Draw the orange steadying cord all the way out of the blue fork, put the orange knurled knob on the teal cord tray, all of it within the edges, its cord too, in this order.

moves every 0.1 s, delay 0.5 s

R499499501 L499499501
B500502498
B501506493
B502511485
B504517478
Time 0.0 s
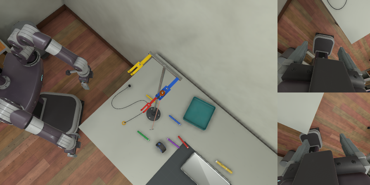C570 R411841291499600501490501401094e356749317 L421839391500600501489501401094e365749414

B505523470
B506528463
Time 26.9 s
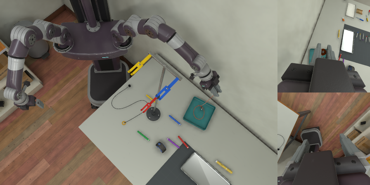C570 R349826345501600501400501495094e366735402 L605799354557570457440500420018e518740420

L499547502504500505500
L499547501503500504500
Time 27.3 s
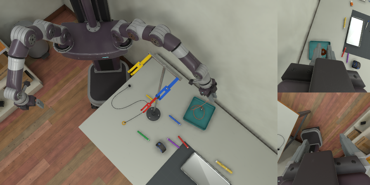C570 R349826345501600501400501495094e366734402 L606821354547581464440500420018e525750415

L499547501502500503500
L499546501502500503500
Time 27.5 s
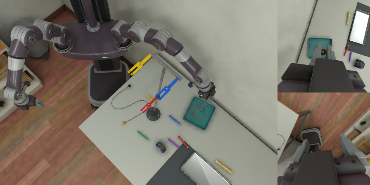C570 R349826345501600501400501495094e366734403 L606831354543584467440499420018e529756413

L499545501
L498546501
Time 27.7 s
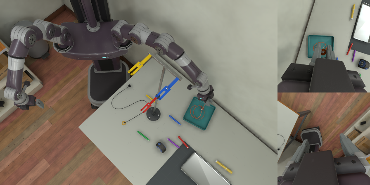C570 R349826345501600501400501495094e366734403 L606842354541586469440499420018e531762410

L498545501500500500500
L499540501
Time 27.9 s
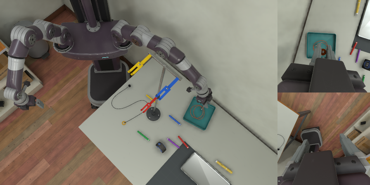C570 R349826345501600501400501495094e366734403 L606853354538588471440500420018e534770408

L499534501
L499524501
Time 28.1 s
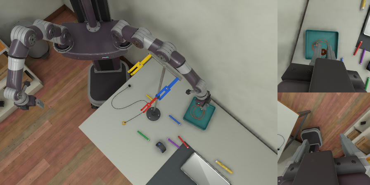C570 R349826345501600501400501495094e366734403 L606863354536589473440500420018e536777407

L499514501
L499504501
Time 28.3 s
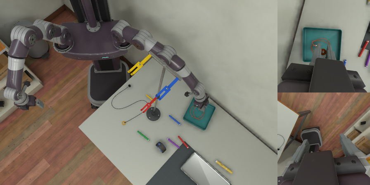C570 R349826345501600501400501495094e366734403 L605873354535590473440500420018e537785406

hold
hold
